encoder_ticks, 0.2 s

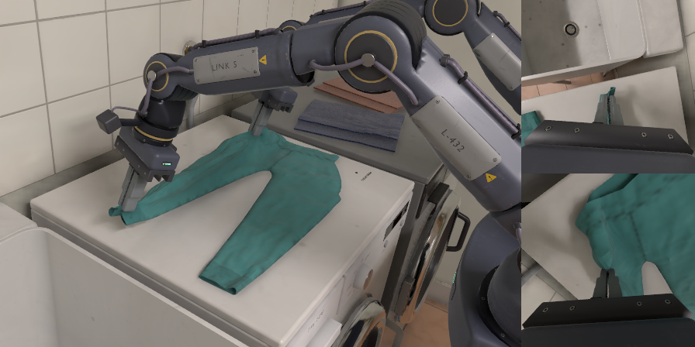R joints -16 60 -18 54 9 56 -68, 681 -91 67, 21 23 -95, -93 35 -12, 3. L joints -5 55 -19 54 -21 58 75, 679 318 72, 21 25 -95, 93 -34 12, 3. Torso joints 499. Base. Camera 174 824 525, 41 -78 -48, -86 -51 10
1865,2728,1844,2662,2146,2689,1275,3,1987,2675,1834,2666,1809,2704,2897,3,499,0,0,2048

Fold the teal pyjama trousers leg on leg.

1844,2661,1852,2760,2130,2634,1232,0,1953,2607,1809,2769,1801,2652,2959,0,499,0,0,2048
